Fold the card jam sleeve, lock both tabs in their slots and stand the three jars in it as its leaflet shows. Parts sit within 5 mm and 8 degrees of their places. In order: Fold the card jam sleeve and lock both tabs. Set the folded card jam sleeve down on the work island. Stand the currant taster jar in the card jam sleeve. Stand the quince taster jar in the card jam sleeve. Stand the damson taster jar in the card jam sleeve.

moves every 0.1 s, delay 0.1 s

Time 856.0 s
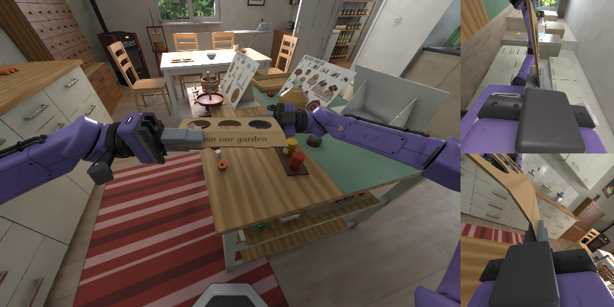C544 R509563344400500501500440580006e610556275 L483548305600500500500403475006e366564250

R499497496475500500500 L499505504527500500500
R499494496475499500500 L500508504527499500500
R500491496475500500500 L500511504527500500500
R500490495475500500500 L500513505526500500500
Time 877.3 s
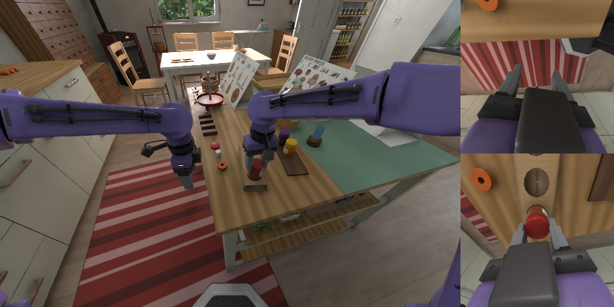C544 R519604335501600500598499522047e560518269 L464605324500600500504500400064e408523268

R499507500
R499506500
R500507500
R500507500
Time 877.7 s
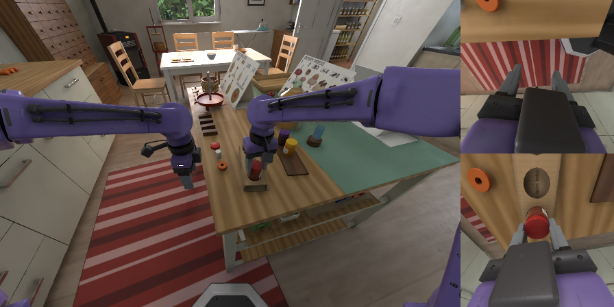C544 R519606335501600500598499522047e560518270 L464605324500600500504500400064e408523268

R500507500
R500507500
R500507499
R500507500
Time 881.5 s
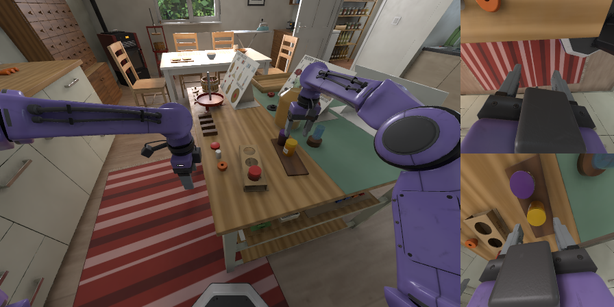C544 R563597374499600500600501496064e569541291 L464605324500600500504500400064e408523268

R499509499
R499518499
R499525499e505503500
R499527500
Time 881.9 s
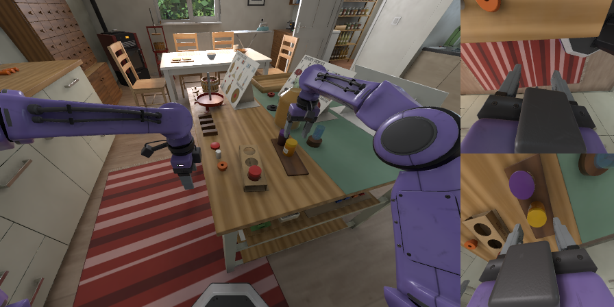C544 R563601374499600500600501496064e570541291 L464605324500600500504500400064e408523268

R499527499
R499523499
R499515499
hold
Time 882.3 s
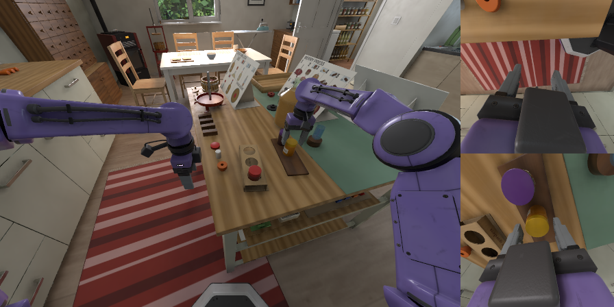C544 R563610373499600500600501496064e571543291 L464605324500600500504500400064e408523268

hold
hold
R499500500500500500495
hold
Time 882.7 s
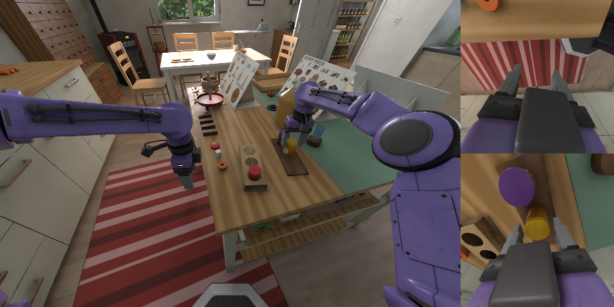C544 R563611373499600500600501496059e571543291 L464605324500600500504500400064e408523268

R499501500500500500495
hold
R500501500500500500495
hold
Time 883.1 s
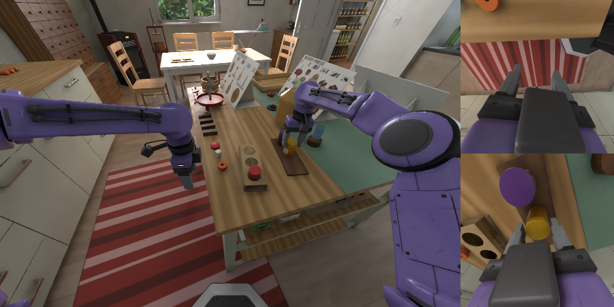C544 R563611373499600500600501496049e571543291 L464605324500600500504500400064e408523268

R500501500500500500495
hold
R500502500500500500495
hold
R500500500
R500491500
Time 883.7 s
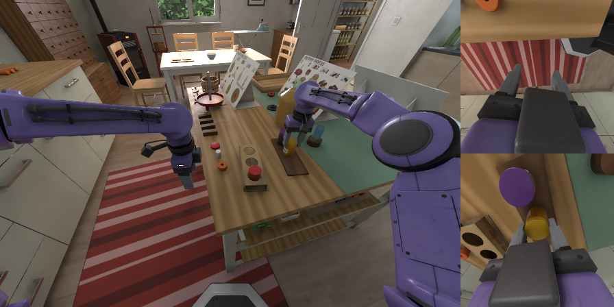C544 R563611373499600500600501496047e571543291 L464605324500600500504500400064e408523268

R499480500
R495472498501497500500
R491471495500491500500
R486479493500476500500
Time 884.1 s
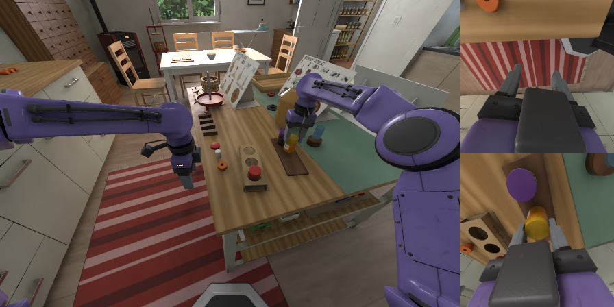C544 R561602373499600500600501500047e570540290 L464605324500600500504500400064e408523268

R483488492500461499500
R480496490500452500500
R477499489500449500500
R475500488500448500500e507497496
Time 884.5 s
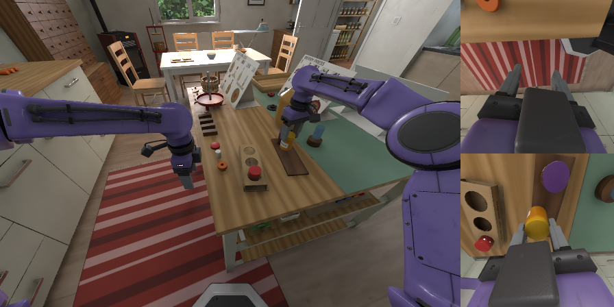C544 R553599369500600500579500561047e571537288 L464605324500600500504500400064e408523268

R474501487500448500500e508499497
R475501487499449500500e507500498
R475501488499449500500e505500499
R475500488500448500500e504501500
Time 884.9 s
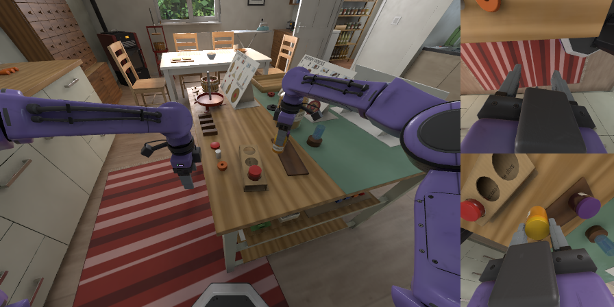C544 R543599364500600499522501597047e574537287 L464605324500600500504500400064e408523268

R474500488500448500500e505502500 L499502500
R475500488500449500500
R475501488500449500500
R475502488500448500500
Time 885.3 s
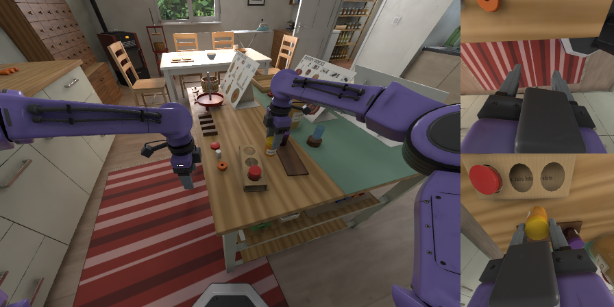C544 R535599360501600500464501593047e576539288 L464605324500600500504500400064e408523268

R474501488500448500500
R474500488500448500500
R475501487500449501500e501509506
R475501488500450501500e501510506
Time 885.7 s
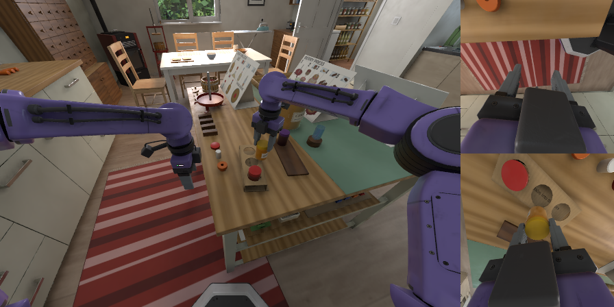C544 R525599356501600500413501549047e576541289 L464605324500600500504500400064e408523268

R477502489500453500500e499510506
R482504492500464500500
R488507494500476500500
R494506497
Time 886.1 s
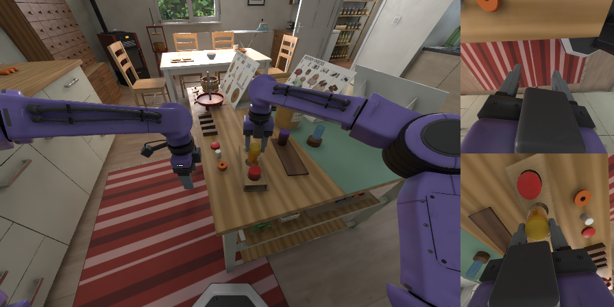C544 R519600353501600501400501501047e576545291 L464605324500600500504500400064e408523268

R498504499500496500500
hold
hold
hold
R500502500
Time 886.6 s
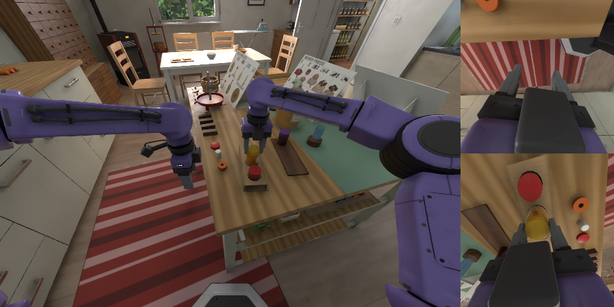C544 R518601352501600501400501498047e576545292 L464605324500600500504500400064e408523268

R500504500
R501506501
R501506501
R500506500
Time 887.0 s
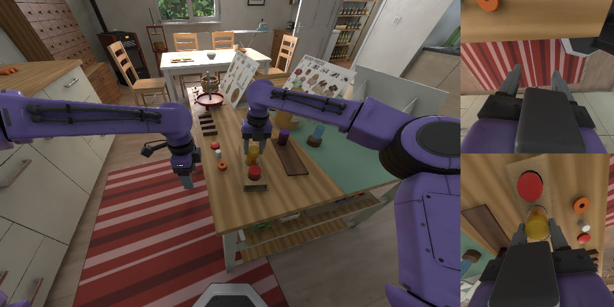C544 R518603353501600501400501498047e576546292 L464605324500600500504500400064e408523268

R499507499
R499507499
R500507500
R501506500
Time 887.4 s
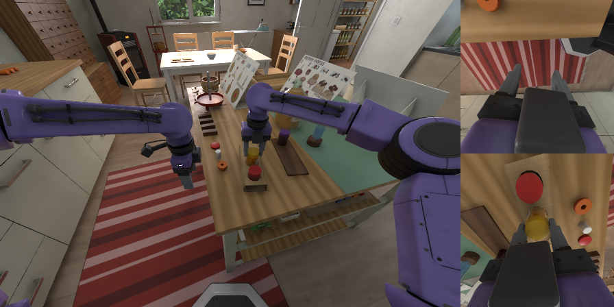C544 R518605353501600500400501498047e576547292 L464605324500600500504500400064e408523268

R500506500
R500506500
R500507500
R500507500
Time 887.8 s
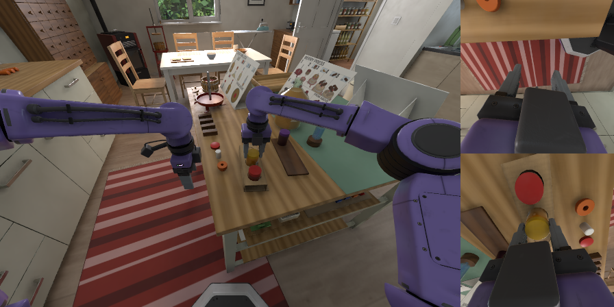C544 R518607353501600501400501498047e577548293 L464605324500600500504500400064e408523268

R500507500
R500506500
R500506500
R499506500
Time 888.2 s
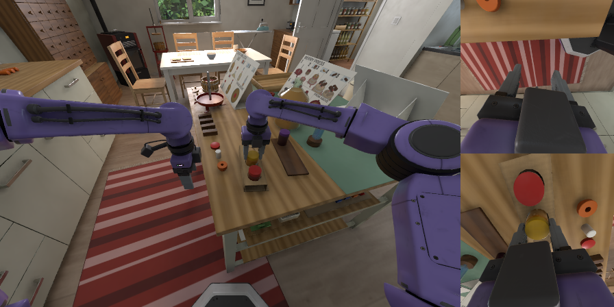C544 R518609353501600501400501498047e577548293 L464605324500600500504500400064e408523268

R499507499
R499507499
R500506500
R500506500
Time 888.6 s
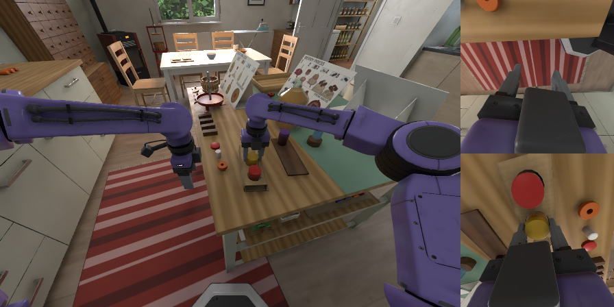C544 R518612353501600500400501498047e577549293 L464605324500600500504500400064e408523268

R500506500
R500505500
hold
R500505500
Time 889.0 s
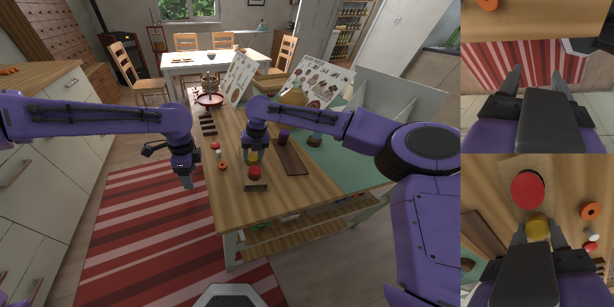C544 R518612353501600501400501498047e577550294 L464605324500600500504500400064e408523268

hold
R500501500
hold
hold
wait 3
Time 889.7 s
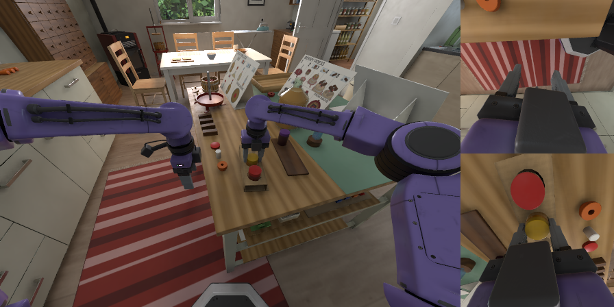C544 R518612353501600501400501498047e577549293 L464605324500600500504500400064e408523268

R500502500500500500517
hold
hold
hold
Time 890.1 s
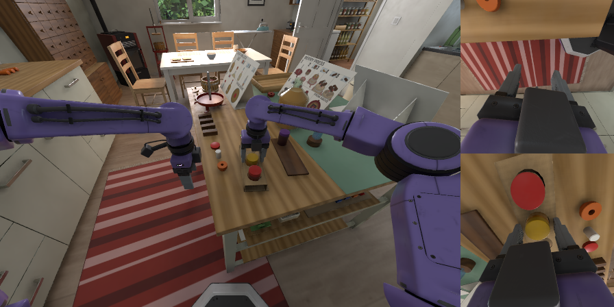C544 R518613353501600501400501498064e577549293 L464605324500600500504500400064e408523268

R499500500
R499493500
R500482500
R502472502
R504467504
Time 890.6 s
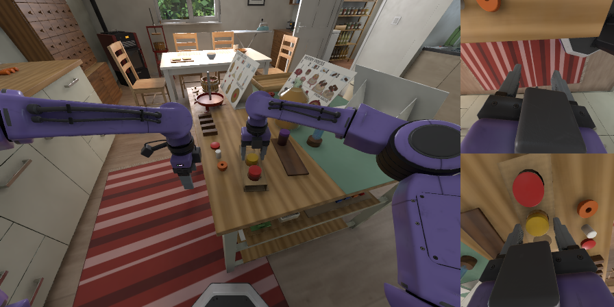C544 R519605353500600501400501498064e576547292 L464605324500600500504500400064e408523268

R513471513502502500500
R525479525504505499500
R539489537507509499500
R547496546509511499500
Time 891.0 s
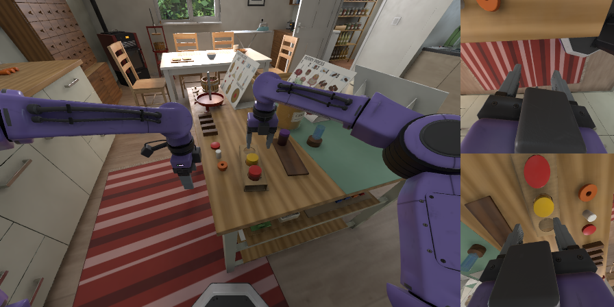C544 R529597363501600507400501506064e577545291 L464605324500600500504500400064e408523268

R552500550510512499500e505512505
R554501551510512499500
R552502549510512498500
R549501547509511498500
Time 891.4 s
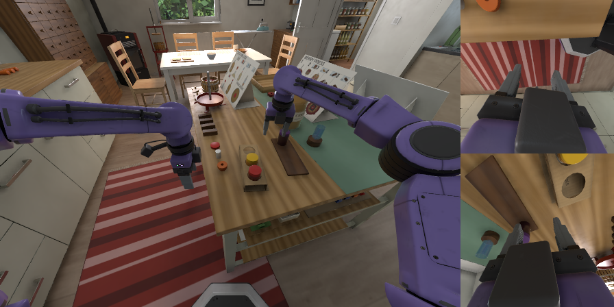C544 R549597382505598518402501521064e577550294 L464604324500600500504500400064e408523268

R540501539508509499500
R531501530506507499500
R518502518505505499500
R508502508
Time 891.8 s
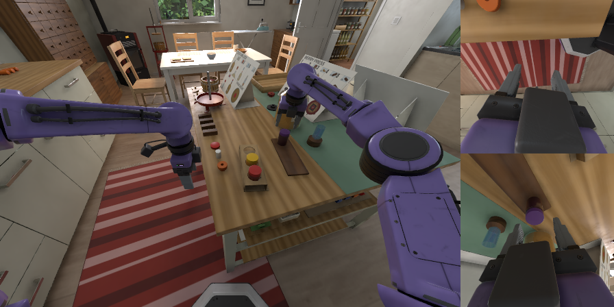C544 R559597391507597523404500529064e572555297 L464604324500600500504500400064e408523268

hold
hold
R499501500
R499503501
R499511501
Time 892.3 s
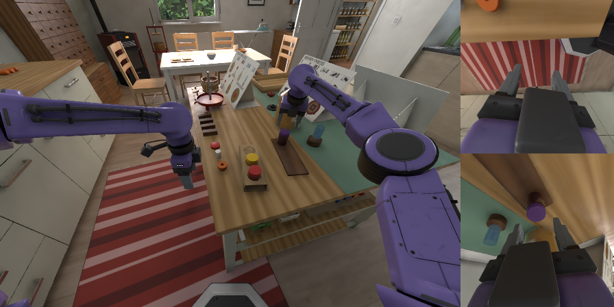C544 R560597392508597525405500530064e573555297 L464604324500600500504500400064e408523268

R500519501
R501526501
R502527501
R501526501
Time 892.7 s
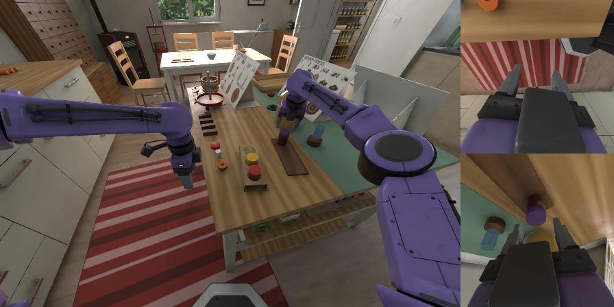C544 R560605393508597525405500530064e574557297 L464604324500600500504500400064e408523268

R500521501
R500513500
R500506500
hold
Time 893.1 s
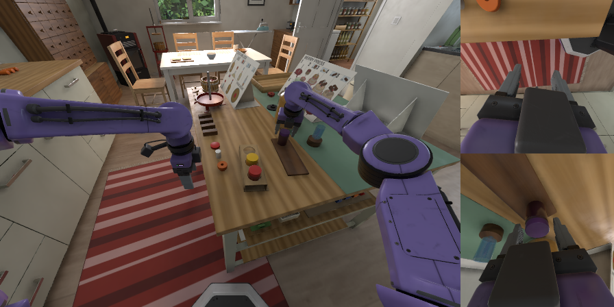C544 R560610393508597525405500530064e575559298 L464604324500600500504500400064e408523268

hold
R500501500500500500495
hold
hold
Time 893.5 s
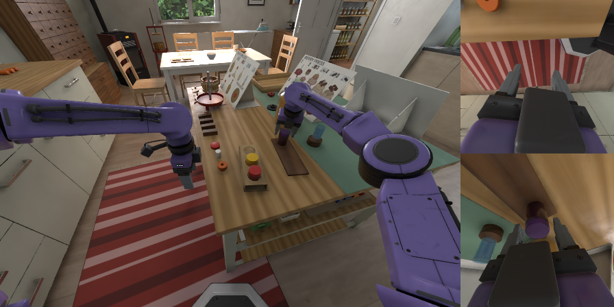C544 R560610393508597525405500530059e575559298 L464604324500600500504500400064e408523268

R500501500500500500495
hold
R499501500500500500495
hold
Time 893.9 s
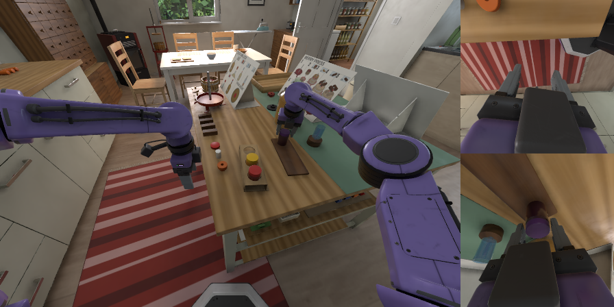C544 R560610393508597525405500530049e575559298 L464604324500600500504500400064e408523268

R499501499500500500495
hold
hold
R500498500
R500490500499500500495
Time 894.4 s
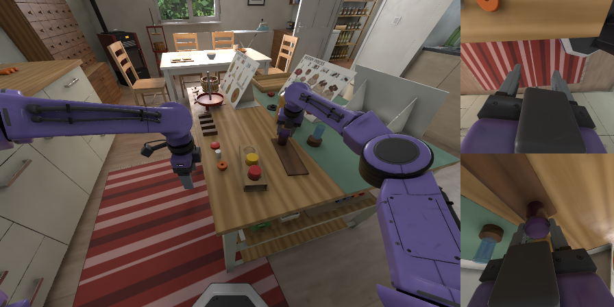C544 R560610393508597525405500530047e575559297 L464604324500600500504500400064e408523268

R499480500
R496472498
R489470494
R476477487e502484494
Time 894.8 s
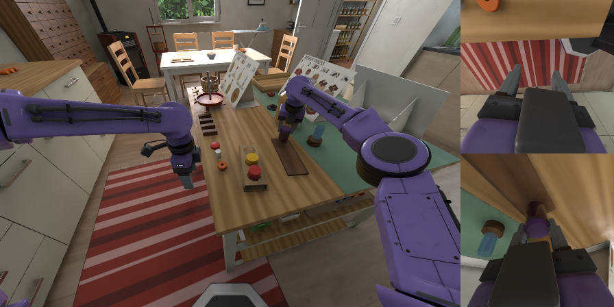C544 R560603393507597524405500530047e573556297 L464604324500600500504500400064e408523268

R463487480e505482491
R452495474e504481491
R445498470e498481492
R441500468
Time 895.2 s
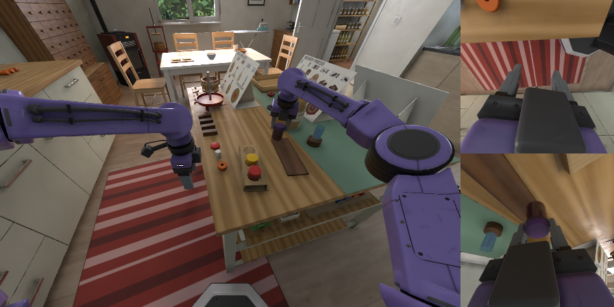C544 R545598385508597525405500530047e574550294 L464605324500600500504500400064e408523268

R442501469
R447501471
R455502476500500500500
R468506483
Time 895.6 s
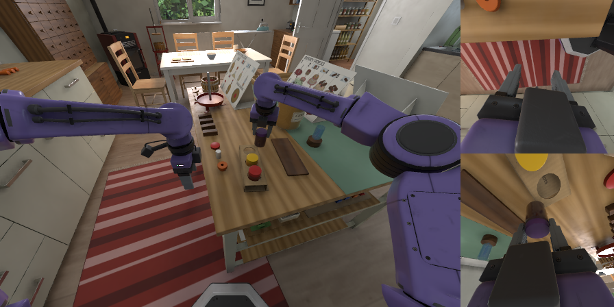C544 R525598374508597524405500530047e569544293 L464605324500600500504500400064e408523268

R481508490
R492507495
R497503498
hold
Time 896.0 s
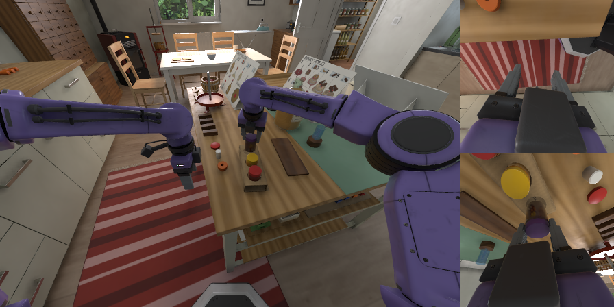C544 R518600370508597525405500530047e567544293 L464605324500600500504500400064e408523268

hold
R500501500
R500504500
R500506500
R500507500
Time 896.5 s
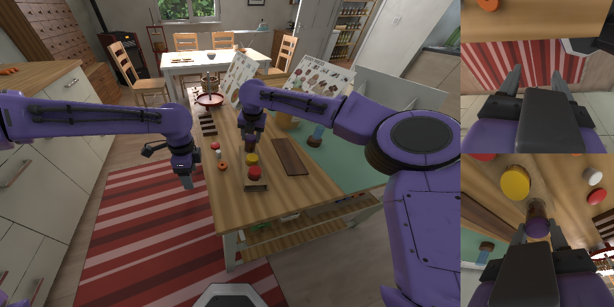C544 R517601370508597525405500530047e567544293 L464605324500600500504500400064e408523268

R500507500
R499507500
R499507500
R499507499
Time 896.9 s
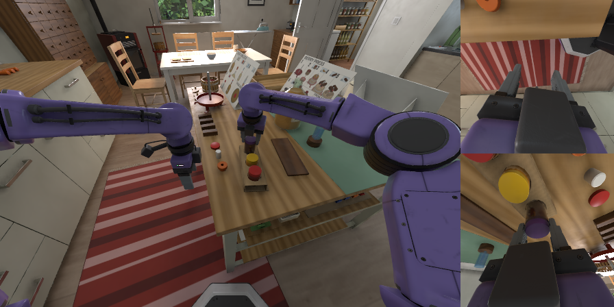C544 R517603370508597525405500530047e567545293 L464605324500600500504500400064e408523268

R500507499e503503501
R500506500
R500506500
R500507500
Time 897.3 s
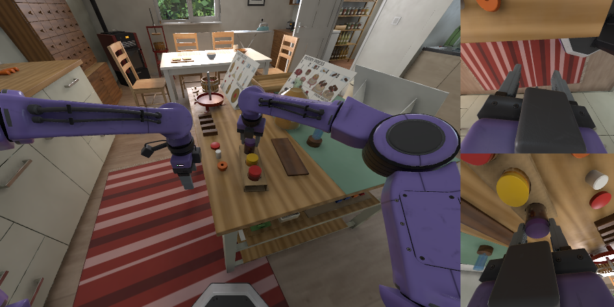C544 R517606370508597525405500530047e568546294 L464605324500600500504500400064e408523268

R500508499
R500507500
R500507500
R500507500
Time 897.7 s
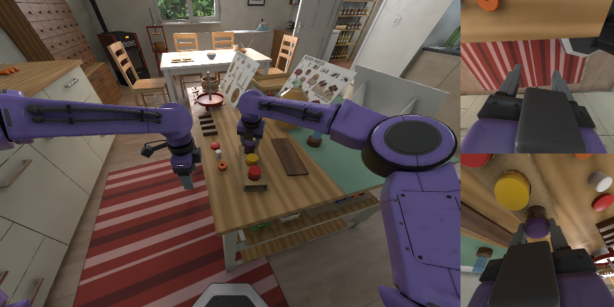C544 R517608370508597524405500530047e568547294 L464605324500600500504500400064e408523268

R500507500
R500507500
R500507499
R499507499
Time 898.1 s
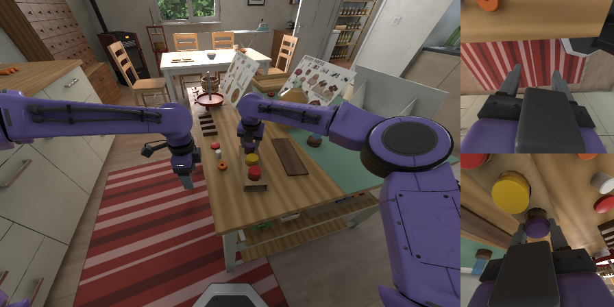C544 R518611370508597525405500530047e568548295 L464605324500600500504500400064e408523268

R500506500
R500504500
hold
hold
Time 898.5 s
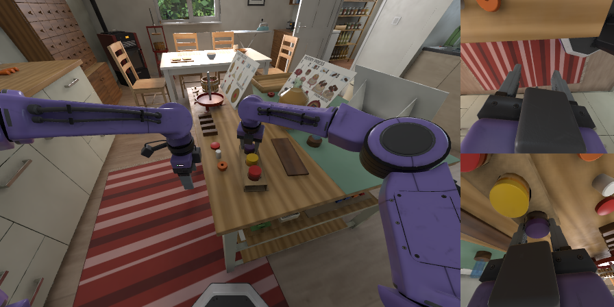C544 R518612370508597525405500530047e569548295 L464605324500600500504500400064e408523268

R500498500
R500495500500501500500
R500493500500508500500
R500493499500516500500
R499494499500521500500
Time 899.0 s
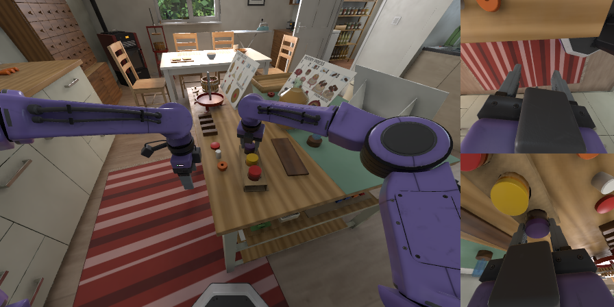C544 R518610370510597524408500539047e567547294 L464605324500600500504500400064e408523268

R499494500500522500500
R500496500500522500500
R501498500500522500500
R500500499500522499500e486501500
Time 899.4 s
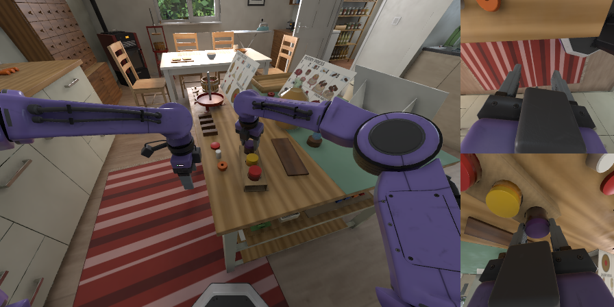C544 R518609370515597520421500561047e560545294 L464605324500600500504500400064e408523268

R500500499500522499500
R500500499500522500500
R500500500500522500500
R500501499500522500500
